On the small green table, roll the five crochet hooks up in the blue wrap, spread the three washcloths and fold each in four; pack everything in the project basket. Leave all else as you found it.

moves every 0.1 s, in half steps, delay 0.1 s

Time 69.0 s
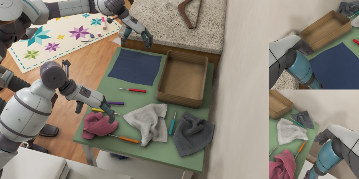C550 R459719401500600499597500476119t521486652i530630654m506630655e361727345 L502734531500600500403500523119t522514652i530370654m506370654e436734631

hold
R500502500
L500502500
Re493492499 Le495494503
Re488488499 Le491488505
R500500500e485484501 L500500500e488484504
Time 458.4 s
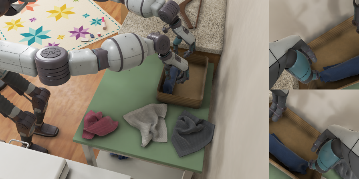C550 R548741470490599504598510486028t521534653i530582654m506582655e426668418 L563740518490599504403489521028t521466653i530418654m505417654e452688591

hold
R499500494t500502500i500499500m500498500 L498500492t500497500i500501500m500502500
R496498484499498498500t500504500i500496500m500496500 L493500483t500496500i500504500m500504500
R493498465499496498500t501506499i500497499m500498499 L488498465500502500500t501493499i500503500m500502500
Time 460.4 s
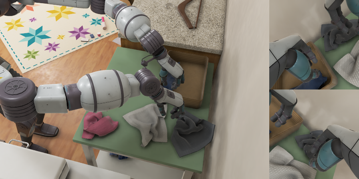C550 R536741416494600500600506501020t521538653i530578654m506578655e406669381 L542740461497600509406494534020t521462653i530422655m505422654e456688563

R485520438501496497500 L469514433503502496500
R488536452 L478534450503502496500
R494554472499500498500 L484556470
R500562491 L492566489
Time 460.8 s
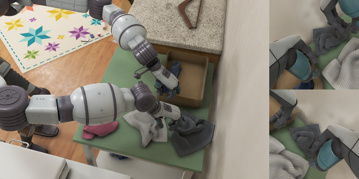C550 R533745403496600500600504503020t521538653i530578654m506578655e400673375 L536743448500599511407496536020t521462653i530422655m505422654e455690553

R502554499 L497558499
R501538502 L499540503e496514502
R500520500 L498526501
R497508499 L500510500
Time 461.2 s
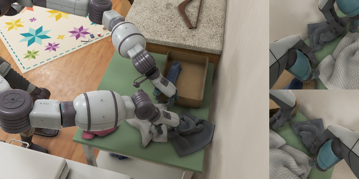C550 R533757402497600500600503503020t521538653i530578654m506578655e400678376 L536756447500599511407496536020t521462653i530422655m505422654e454696551

hold
R500502500
hold
hold
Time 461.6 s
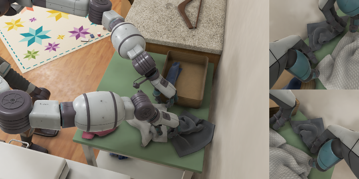C550 R533758402497600500600503503020t521538653i530578654m506578655e400679376 L535757447500599511407496536020t521462653i530422655m505422654e454696551

hold
L498500501
R500502500 L498502501
R500506500 L500506500
R498510501 L501510502
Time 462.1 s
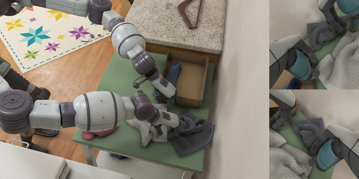C550 R533758402497600500600503503020t521538653i530578654m506578655e400679376 L535757447500599511407496536020t521462653i530422655m505422654e454696551

R498510501 L499512503500502500500
R498510501 L499512503
R498510501 L498512501
R498512501 L500512500
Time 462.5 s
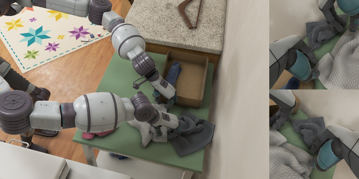C550 R533760402497600500600503503020t521538653i530578654m506578655e400680376 L535759447500599511407496537020t521462653i530422655m505422654e454697552

R498512501 L501512502
R498512501 L499512503
R498512501 L499512503
R498510501 L499510503
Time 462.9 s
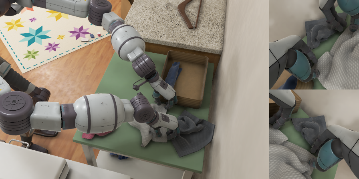C550 R532763402497600500600503503020t521538653i530578654m506578655e400681376 L535762447500599511407496537020t521462653i530422655m505422654e453699552

R498508501 L501508502
L500506500
hold
hold
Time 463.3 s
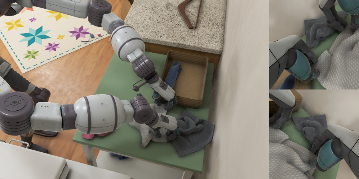C550 R532764403497600500600503503020t521538653i530578654m506578655e400682376 L535764448500599511407496537020t521462653i530422655m505422654e453700552

hold
R500502500
R500504500 L500504500
R500508500 L501506502
R500508500 L501508502
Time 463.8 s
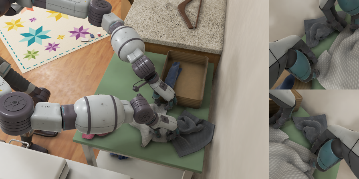C550 R532765403497600500600503503020t521538653i530578654m506578655e400682376 L535764448500599511407496537020t521462653i530422655m505422654e453700552

R500506500 L501508502i500501500
R500506500 L498508501
R500508500i500499501 L498508501
Rm500499500
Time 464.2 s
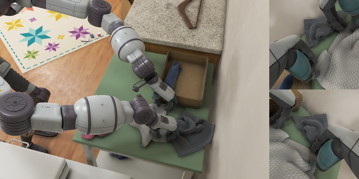C550 R532766403497600500600503503020t521538653i530578654m506578655e400683376 L535765448501599510407497537020t521462653i530422655m505422654e453700552

R500506500501498502500t500502500i500499500m500498500 L500510500t500499500i500501500
R500508500t500505499i500498499 Lt501494499i500505499m500502500
Rt501509498i500495498m500498499 Lt501488497i500508498m500504499
Rt501510497i500494498m500498499 Lt501487496i500509497m501505498
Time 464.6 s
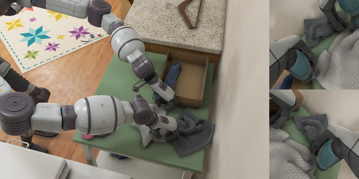C550 R532766403497600500600503504015t521541653i530576654m506576654e400683376 L535765448501599510407497537015t522459653i530425654m505423654e453701552

R499508498t501511497i500493498m500497499 Lt501487496i500509497m501505498
Rt501513496i500492498m500496499
L500506500
Rt500506498m500498499 L500506500t500498500i500502500
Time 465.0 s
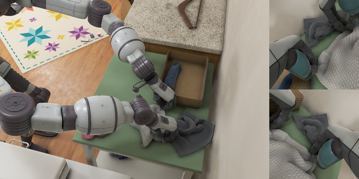C550 R532766403496600500600504504000t523552650i530569652m506573653e400683376 L535765448501599511407497537000t523447649i530433652m506428652e453701552

R502506499t500501500i500498500m500499500 L500508500t500500501i500501500
R502508499t500498501i500500501m500500501 Lt500502501i500499501m500500501
Rt500496502i500502501m500501501 Lt500503501
Rt499495502m500501501 L500510500t500504501i500498501
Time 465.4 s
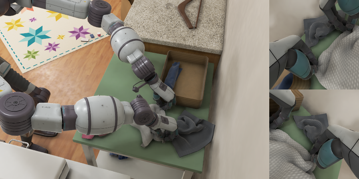C550 R532766403497600500600503504000t522552650i530568653m506571653e401683377 L535765448501599510407497537000t522449651i530433652m506429653e453701552

hold
Rt500497501i500503501m500501501
Rt500500501i500501501m500500501 Lt501498500i500500501
Rt500505498i500498499m500498500 Lt501492497i500504499m500503499
Rt501512496i500493498m500496499 Lt502484494i500509497m500505498
Rt502516493i500490496m500494498 Lt502482493i500511496m500507498
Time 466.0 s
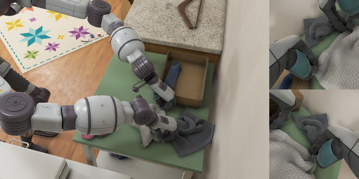C550 R532766403497600500600503504000t522550651i530568653m506571653e401683377 L535765448501599510407497537000t522449651i530434653m506429653e453701552

Rt502518493i500488496m500494498 Lt503482493i500511495m500505498
Rt503519492i499487495 Lt503482493i499512495m500504499
Rt503519492m500497499 L500510500i499513495m500503499
R500510500t503519492i499486494m500496499 Lt503482493m500503499
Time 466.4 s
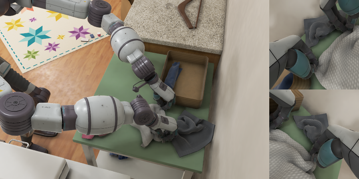C550 R532766403497600500600503504000t521555650i530567653m506565651e401683377 L535765448501599510407497537000t521445650i530434652m506435651e453701552

Lt504482492i499515494
R501510497i500485494 Lm500503499
Rt504519492 Lt504481492m500504499
hold
Rt503520492
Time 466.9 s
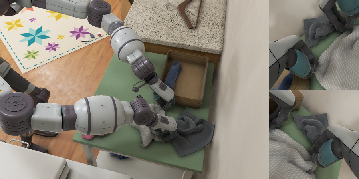C550 R532766403497600500600503504000t521555650i531567653m506564652e400683376 L535765448501599510407497537000t520445650i529434653m506436652e453701552

Rm501497499 Li500516494
Rt503520491i498484493
Rm501496498 Lt504480491
Lm500504498
R501510497
Li499516493
R501508497 L501510502m501504498
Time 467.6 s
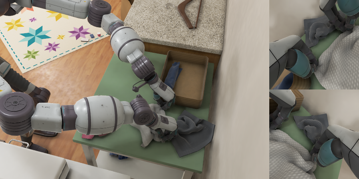C550 R532766403497600500600503504000t520556651i528567653m507564652e400683376 L535765448501599510407497537000t520445650i529434653m506437652e453701552

R501506497500502500500 L501508502i500516493
R500500496 L501502502
R498492496 L500494500
R497486499i501483493 L496486497
R497480499 L495480498502500499500
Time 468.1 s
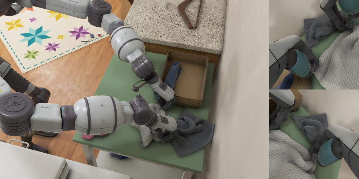C550 R532766403497600500600503503000t520556650i528567653m507564652e400683376 L535765448500599511407497537000t521445650i531434654m506437652e453701552

R496476500 L496478500
R496476500 L497478499
R497486499 L497484499501500502500
hold
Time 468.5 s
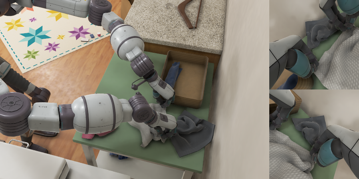C550 R531761403497600500600503503000t521556650i530567654m507563652e399680374 L534760448501599511407497537000t521445650i531434654m506437652e453699553

L500502500
hold
L500500500t503485493i499512495m500501499
L498498501t501501498i500499499m499492501
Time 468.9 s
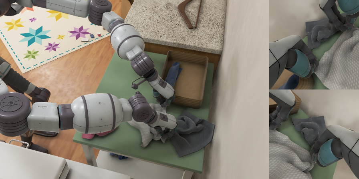C550 R531761402497600500600503503000t521556650i530567654m507563652e399680374 L534759448500599512407496537000t521445650i531434654m506437652e454698553

Lt500520502i500485501m499482502
L497502504t499526503i500480502m500485502
Lt500522503m500486502
L497502504t500510501i499492500
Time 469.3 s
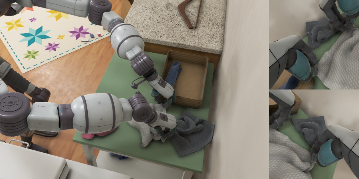C550 R531760402497600500600503503000t521556650i530567654m507563652e399680374 L533759448500599512407496537018t521460652i531422655m505422654e454698553

L496502502
hold
L498502501
L498502501t500499500
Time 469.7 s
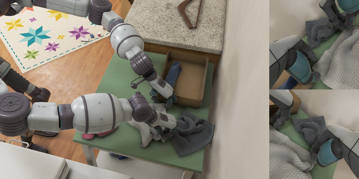C550 R531760402497600500600503503000t521556650i530567654m507563652e399680374 L533759449500599512407496537036t521470653i530414655m506415655e454699554

L498504501i500501500
L498504501t501499501
L498504501
hold
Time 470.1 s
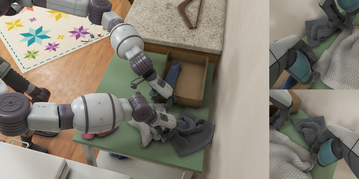C550 R531761402497600500600503503000t521556650i530567654m507563652e399680374 L533760449500599512407496537035t521470653i530414655m506415655e453699554

L500502500
hold
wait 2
L500500500499500498500
L500502500
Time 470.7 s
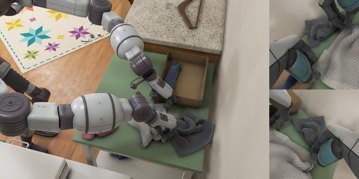C550 R531761402497600500600503503000t521556650i530567654m507563652e399680374 L533760449500599512407496537034t521469654i530415655m506415655e453699555

L500506500
L500508500
L500510500
L501512502
